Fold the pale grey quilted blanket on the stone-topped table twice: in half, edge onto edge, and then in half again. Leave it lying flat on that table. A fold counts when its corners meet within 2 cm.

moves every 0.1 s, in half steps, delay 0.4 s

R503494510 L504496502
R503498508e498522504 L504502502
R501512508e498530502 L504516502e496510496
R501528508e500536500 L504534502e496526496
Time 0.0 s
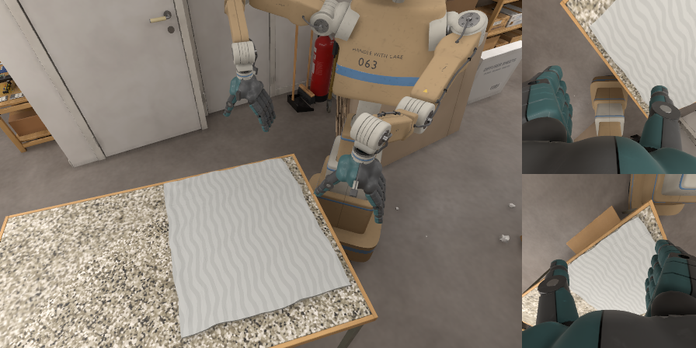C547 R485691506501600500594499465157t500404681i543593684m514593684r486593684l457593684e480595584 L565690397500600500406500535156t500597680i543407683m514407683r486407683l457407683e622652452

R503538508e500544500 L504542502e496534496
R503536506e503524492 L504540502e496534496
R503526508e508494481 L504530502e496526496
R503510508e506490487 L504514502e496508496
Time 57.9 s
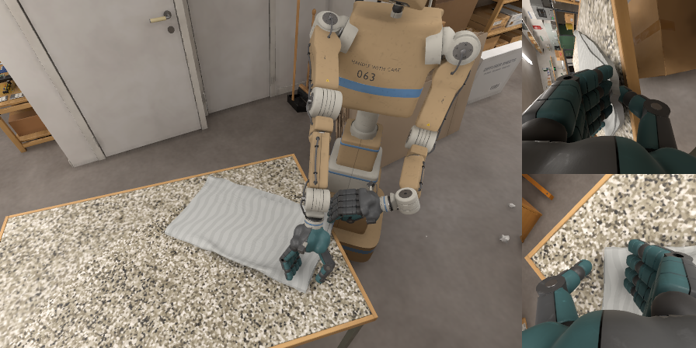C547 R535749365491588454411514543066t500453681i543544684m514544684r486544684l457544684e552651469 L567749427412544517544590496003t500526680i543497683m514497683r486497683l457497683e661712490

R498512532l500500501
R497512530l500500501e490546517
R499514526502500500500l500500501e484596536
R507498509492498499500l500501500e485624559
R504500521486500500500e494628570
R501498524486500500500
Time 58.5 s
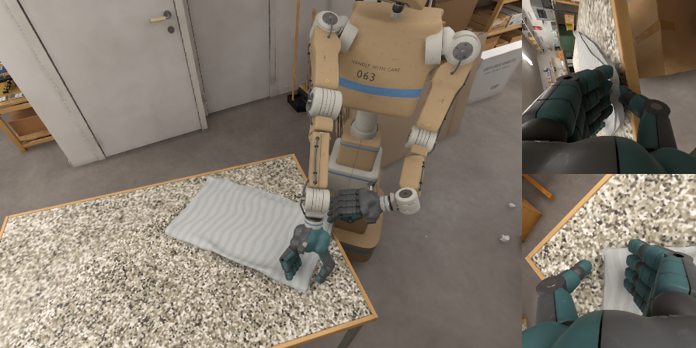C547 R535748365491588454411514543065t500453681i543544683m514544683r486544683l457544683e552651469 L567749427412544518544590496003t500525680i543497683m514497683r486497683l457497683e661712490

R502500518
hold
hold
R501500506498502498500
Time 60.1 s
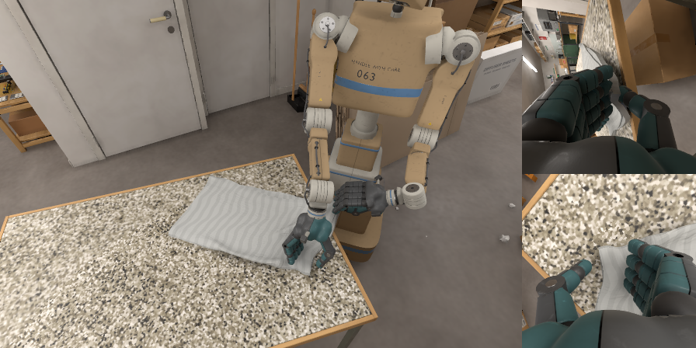C547 R539751383490594468413507548065t500453681i543544684m514544684r486544684l457544684e553683487 L575744436413543525543590494003t500526680i543497683m514497683r486497683l457497683e666714495

R518504556522504498500 L530500536502508502500
R516502554520504498500 L528504533502508502500
R513502550520504498500 L527506531500508500500
R511504546518504498500 L523506529500508500500
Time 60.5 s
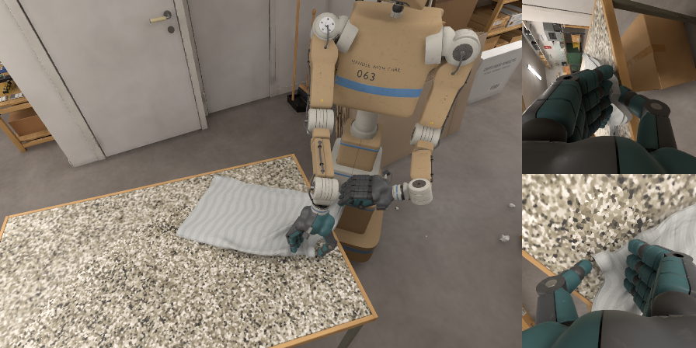C547 R542753394490598483414500552066t500453681i543544684m514544684r486544684l457544684e555685488 L581742442414542530541591491003t500526680i543497683m514497683r486497683l457497683e669715499

R510502539514502498500l500502500 L519506524500506502500
R509502531510502499500 L516506518502504502500
hold
R501498506502500500500
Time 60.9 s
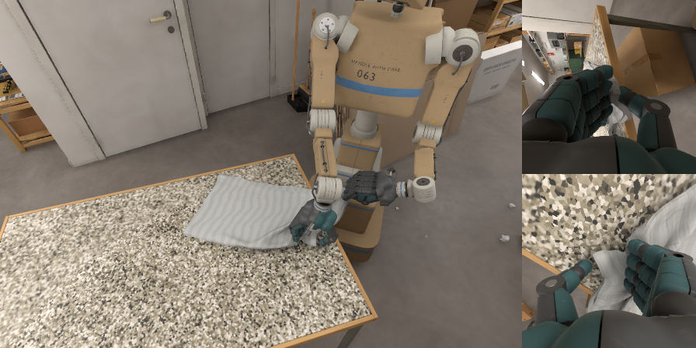C547 R545755406491600500416492554066t500453681i543544684m514544684r486544684l457544684e557686489 L588744450416541535539591489003t500526680i543497683m514497683r486497683l457497683e674716504

hold
hold
hold
hold
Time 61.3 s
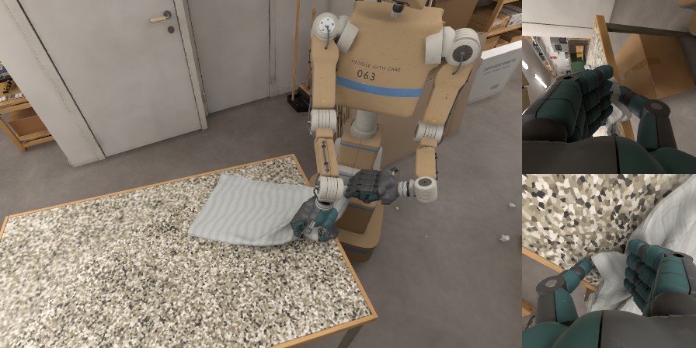C547 R547755409491600504417490554066t500453681i543544684m514544684r486544684l457544684e557687490 L590745452416539537538592489003t500526680i543497683m514497683r486497683l457497683e676716505

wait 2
R500486504
R499476506
R505470511
R512474519
R515484526l500501500
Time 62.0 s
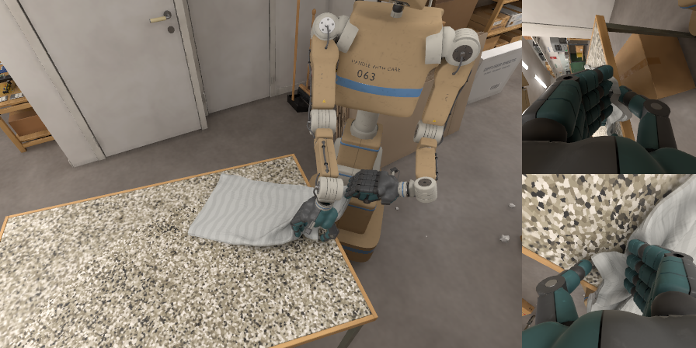C547 R546755410491600505417490554066t500453681i543544684m514544684r486544684l457544684e557687490 L590745452416539537538592489003t500526680i543497683m514497683r486497683l457497683e675716505

R517492526l500499500
R512498519l500499500
R503498508
hold
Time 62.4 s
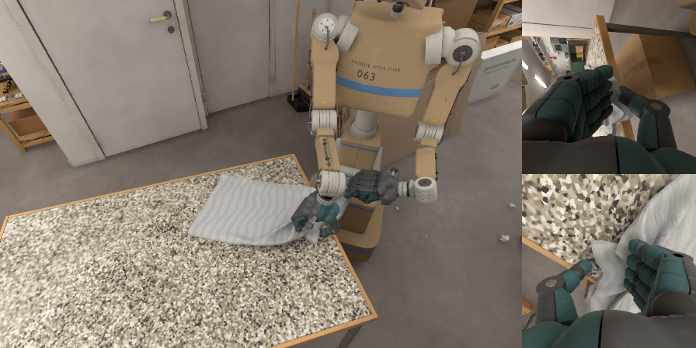C547 R548750412491600504417490554066t500453681i543544684m514544684r486544684l457544684e559689492 L589745452416539537538592489003t500526680i543497683m514497683r486497683l457497683e675716505

hold
hold
hold
R498496504
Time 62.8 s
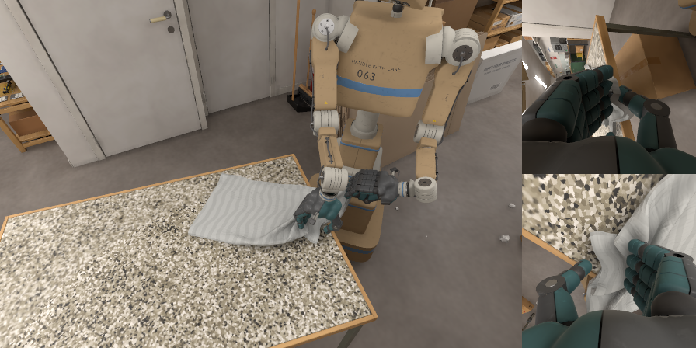C547 R550750415491599505417490554066t500453681i543544684m514544684r486544684l457544684e561692495 L589745452416539537538592489003t500526680i543497683m514497683r486497683l457497683e675716505

hold
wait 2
R505506491
R510514479
R506518485
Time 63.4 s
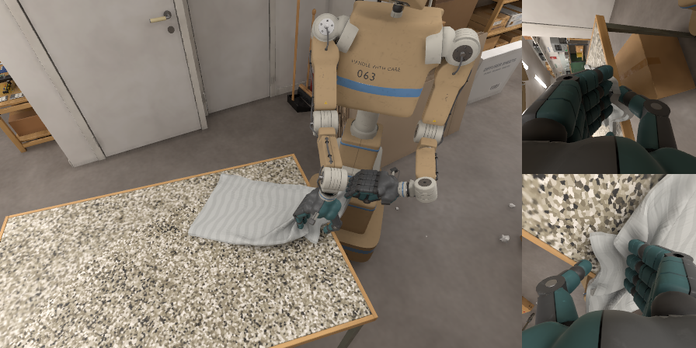C547 R549750415491599505417490554066t500453681i543544684m514544684r486544684l457544684e561692495 L589745452416539537538592489003t500526680i543497683m514497683r486497683l457497683e675716505

R498516496
R498512504
R498506504
hold
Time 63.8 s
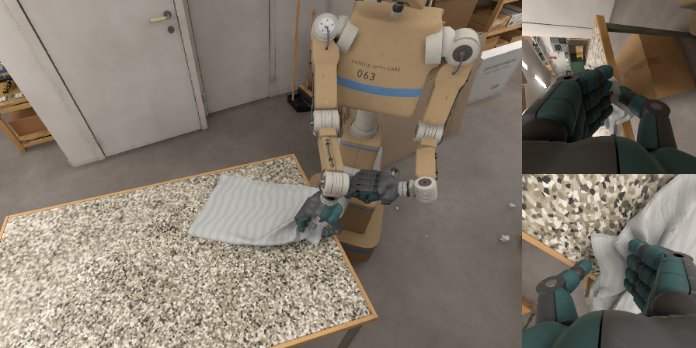C547 R551752412491599505417490554066t500453681i543544684m514544684r486544684l457544684e561690492 L590745452416539537538592489003t500526680i543497683m514497683r486497683l457497683e675716505

R500500504
hold
hold
hold
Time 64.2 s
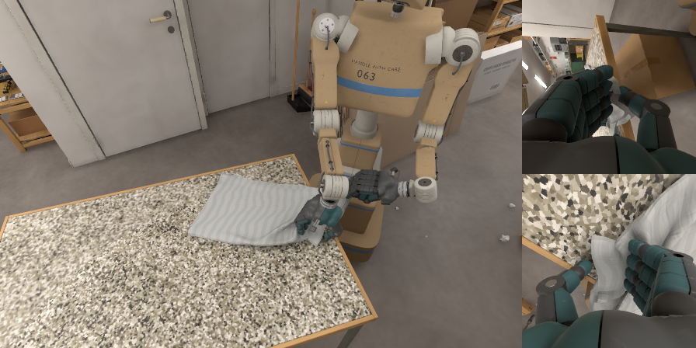C547 R550755411491599505417490554066t500453681i543544683m514544683r486544683l457544683e561689491 L590745452416539537538592489003t500526680i543497683m514497683r486497683l457497683e675716505

hold
R500500504
R500502504
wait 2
Rt500505500i500496500m500496500r500496500l500496500
Ri500495500m500495500r500495500l500495500
Ri500495500m500495500r500495500l500495500
R500500504500500500500t500505500i500495500m500495500r500495500l500495500
Rt500505500i500495500m500495500r500495500l500495500
Rt500505500i500495500m500495500r500495500l500495500
Rt500505500i500495500m500495500r500495500l500495500
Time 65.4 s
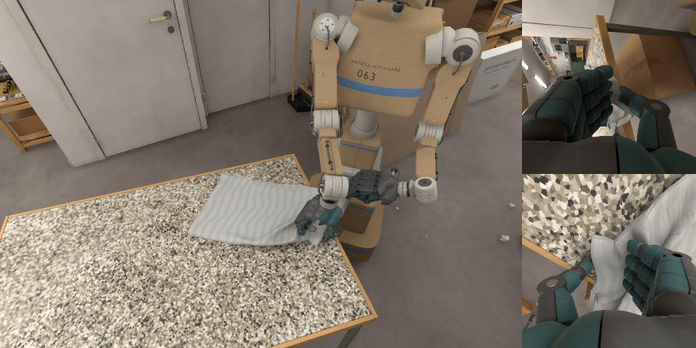C547 R550755411491599505417490554059t500456681i543540684m514540684r486540684l457540684e560689491 L590745452416539537538592489003t500526680i543497683m514497683r486497683l457497683e675716505

R500502504t500505500i500495500m500495500r500495500l500495500
Rt500506500i500495500m500495500r500495500l500495500
Ri500495500m500495500r500495500l500495500
R500500504t500506500i500495500m500495500r500495500l500495500
Rt500506500i500495500m500495500r500495500l500495500
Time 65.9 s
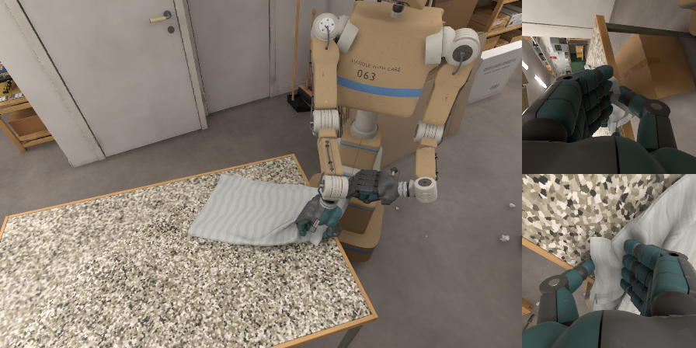C547 R550755411491599505417490554050t500460681i543535684m514535684r486535684l457535684e560689491 L590745452416539537538592489003t500526680i543497683m514497683r486497683l457497683e675716505

Rt500506500i500495500m500495500r500495500l500495500
R502502504t500506500i500495500m500495500r500495500l500495500
Rt500506500i500495500m500495500r500495500l500495500
R502500504t500506500i500494500m500494500r500494500l500494500
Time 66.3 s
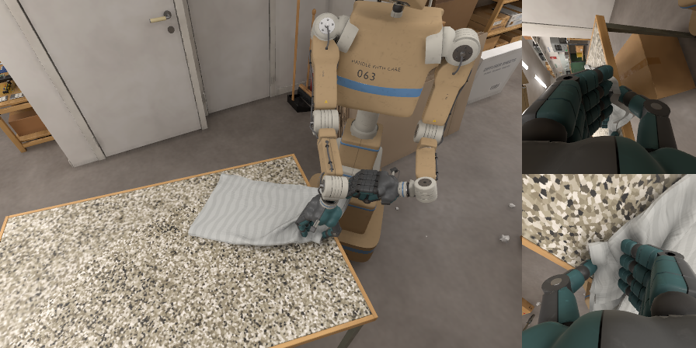C547 R550755411491599505417490554041t500464681i543531684m514531684r486531684l457531684e560689491 L590745452416539537538592489003t500526680i543497683m514497683r486497683l457497683e675716505

Rt500506500i500494500m500494500r500494500l500494500
Rt500506500i500494500m500494500r500494500l500494500
R502502504t500506500i500494500m500494500r500494500l500494500
Rt500506500i500494500m500494500r500494500l500494500
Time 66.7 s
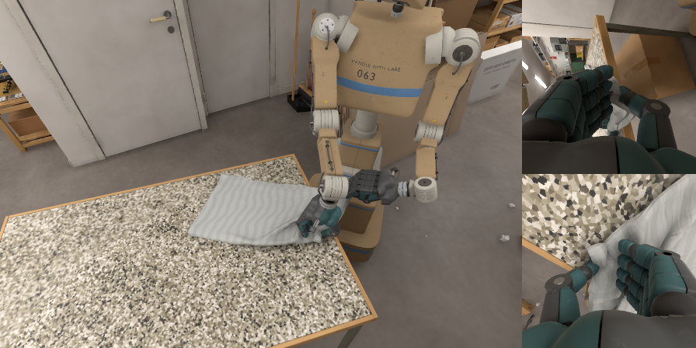C547 R550756412491599505417490554030t500470681i543525684m514525684r486525684l457525684e560689491 L590745452416539537538592489003t500526680i543497683m514497683r486497683l457497683e675716505

Rt500506499i500494499m500494499r500494499l500494499
R504502502t500507499i500493499m500493499r500493499l500493499
Rt500507499i500493499m500493499r500493499l500493499
R504500502t500501500m500499500
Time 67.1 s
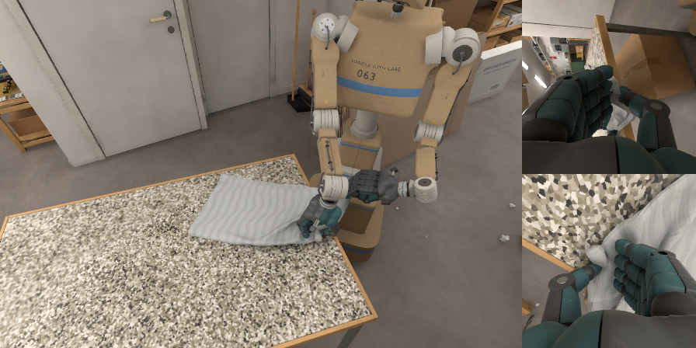C547 R550755412491599505417489554020t500475681i543520684m514520684r486520684l457520684e560689491 L589745452416539537538592489003t500526680i543497683m514497683r486497683l457497683e675716505

Rt500501499i500494499r500499499l500494499
Ri500493499l500493499
hold
hold
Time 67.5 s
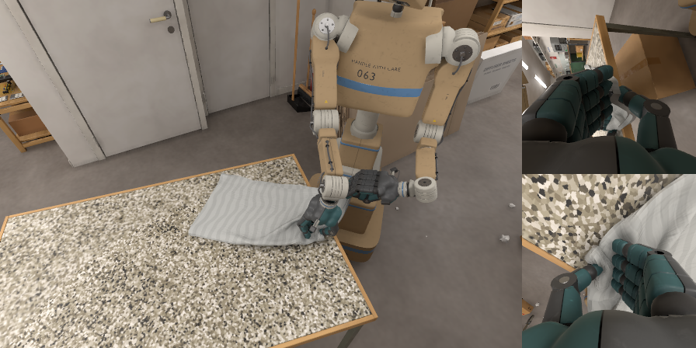C547 R550755412491599505417489554011t500478681i543515684m514515684r486515684l457515684e560689491 L589745452416539537538592489003t500526680i543497683m514497683r486497683l457497683e675716505

Rt500502499
hold
R502500504
Rt500503499i500498499m500498499r500498499l500498499
Rt500506498i500497499m500497499r500497499l500497499
Rt500510496i500495498m500495498r500495498l500495498
hold
R502502502
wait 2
R500486502500502500500 L498482500498504500500
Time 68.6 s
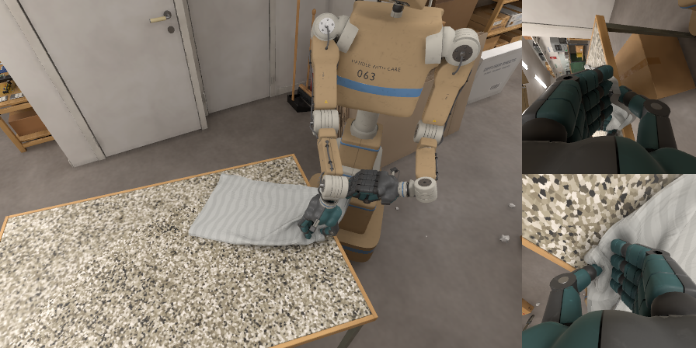C547 R550755412491599505417490554010t500478680i543513684m514513684r486513684l457513684e560689491 L590745452416539537538592489003t500526680i543497683m514497683r486497683l457497683e675716505

R496468500502504500500 L494464497496506502500
R491448495502508502500 L493448493494508503500
R485432492500510502500 L491438491492508503500
R479418490498512504500 L490424483488510503500
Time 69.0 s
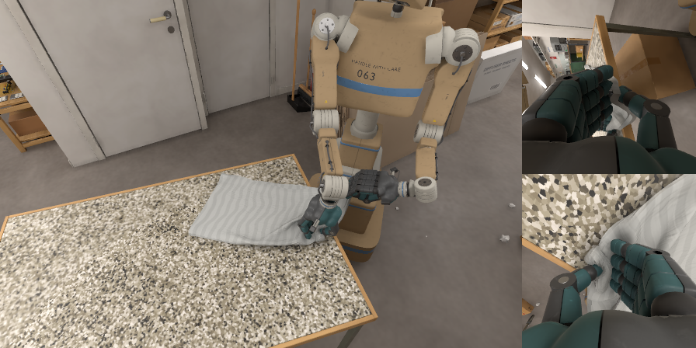C547 R550754412491599505417489555008t500479679i543513683m514513683r486513683l457512683e560688491 L589744452416539538538592489003t500526680i543497683m514497683r486497683l457497683e675716504

R472410483497514508500 L485414474484508502500
R464410478495514509500 L484414466482506502500
R458412477491514509500 L482418462480504502500
R454416477489514509500 L480420460478502502500
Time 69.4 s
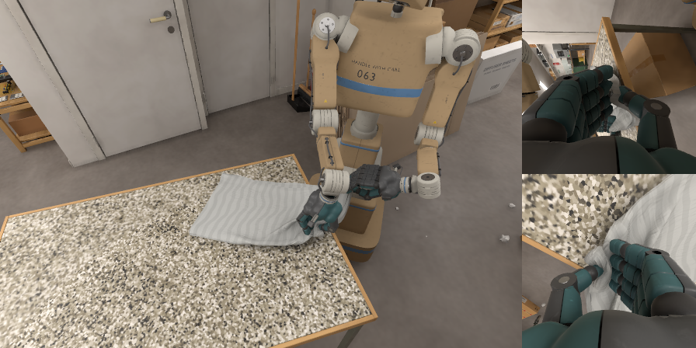C547 R547741409489599506421488561005t500481679i543511683m514511683r486511683l457511683e558685488 L587731449418540540535591480003t500526680i543497683m514497683r486497683l457497683e674715498

R452418477487514509500 L479422457478498502500
R450418476487514511500 L479424453478496502500
R450418476485514510500 L477426449475496503500
R450418476485514510500t500505499 L478426447475496503500
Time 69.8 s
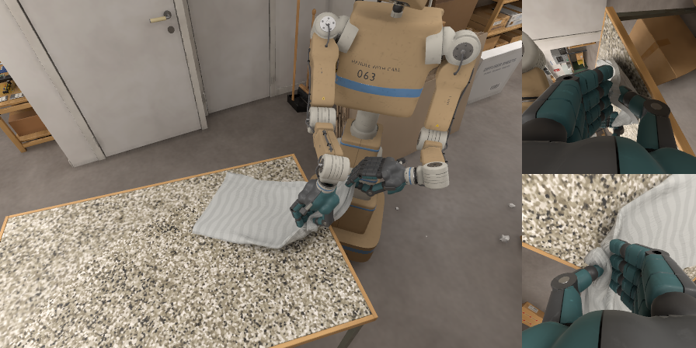C547 R538723403483599501429487570004t500481678i543511683m514511683r486511683l457511683e553678483 L584714440419546536534587465002t500526680i543497683m514497683r486497683l457497683e671712487

R448420478485514510500 L478428447475494503500
R448420478483514510500 L478428447473492503500
R450420480481514510500 L478426447473494503500
R450418480481514510500 L476424445471494505500t500494498i500502499m500502499r500502499l500502499
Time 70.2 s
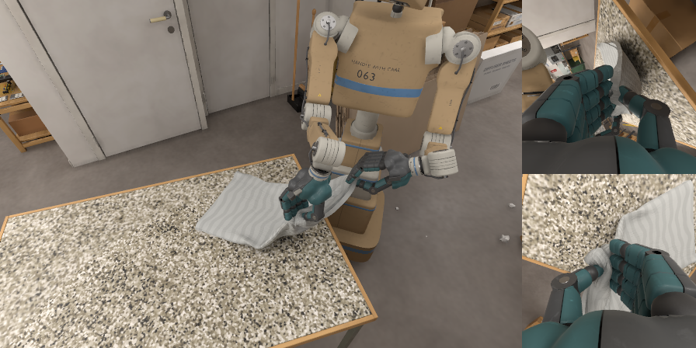C547 R527705397476597493438490578004t500482678i543511683m514511683r486511683l457511683e547672479 L579698428417550526534580451002t500526680i543497683m514497683r486497683l457497683e669707474

R452416481481512510500 L474426445471494505500t500496499
R454418481481512510500 L474426445473494505500t500495498
R456416481481510510500 L476422447473494505500t500494498
R458414479481510510500 L475420451471494507500t500493498i500503499m500503499r500503499l500503499
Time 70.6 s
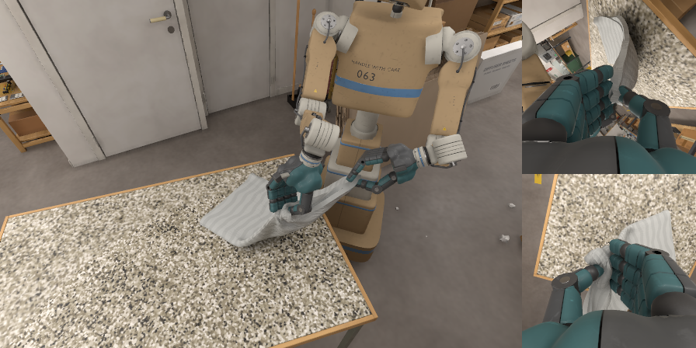C547 R515688392468593483448497585004t500482679i543511683m514511683r486511683l457511683e541664477 L573683416415552512534570437002t500525680i543497683m514497683r486497683l457497683e665699462

R460414479479510510500 L475420455469496507500t500492498
R464412480477508509500 L475418457471496507500t500491498
R466410480477508509500 L476414461471498507500t500491497i500504499m500504499r500504499l500504499
R472410481477506509500 L477410467469500507500t500490497
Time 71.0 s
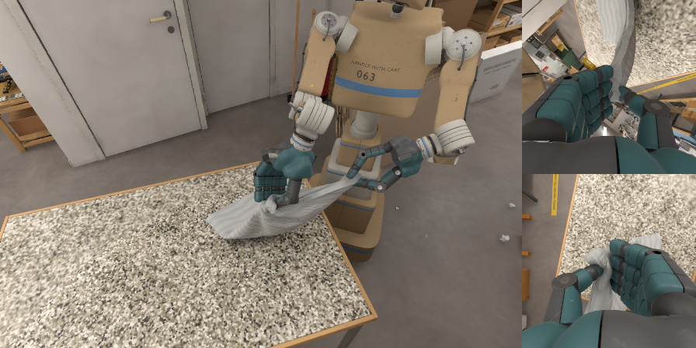C547 R505671386460588474455506589004t500482679i543511683m514511683r486511683l457511683e536656475 L567666403413550498535557426002t500525680i543497683m514497683r486497683l457497683e661690452

R476408479475506509500 L479408471469500507500r500504498
R480406482475506509500 L480408478471500507500
R482406484477504507500i500497499m500497499l500497499 L484406482471500505500
R487412490479504508500 L489410489471500505500
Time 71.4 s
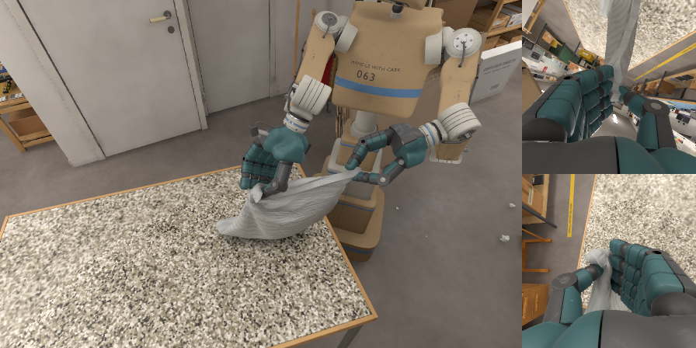C547 R498652381453580462459519589004t500482679i543511683m514511683r486511683l457511683e533648473 L561648394411545487533541415001t500525680i543498683m514498683r486498683l457498683e656680444

R492420495481504506500 L495418493473500505500
R496432498483502504500 L498434498479500504500
R498444500487502505500 L500446500484500502500
R500462502492502503500 L502460502488500503500
